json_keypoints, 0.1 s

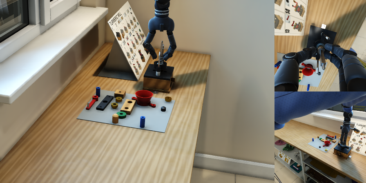R 766 -279 146, -4 -2 -100, -94 -33 4, 26, tips 0 -25 177, 15 23 178, -15 23 178. Base. Camera 261 1483 814, 29 -86 -42, -94 -35 6
{"arm": {"points": [770.5, -276.7, 266.2, 787.6, -271.8, 145.3, 744.5, -287.1, 147.3], "thumb": [0.0, -24.8, 176.5], "index": [15.2, 23.4, 177.8], "middle": [-15.2, 23.5, 178.2]}, "base": [0.0, 0.0, 0.000]}

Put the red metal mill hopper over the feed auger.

{"arm": {"points": [768.7, -270.9, 304.7, 787.8, -265.3, 183.7, 740.4, -282.2, 185.9], "thumb": [0.0, -28.8, 176.5], "index": [15.2, 27.4, 177.8], "middle": [-15.2, 27.5, 178.2]}}
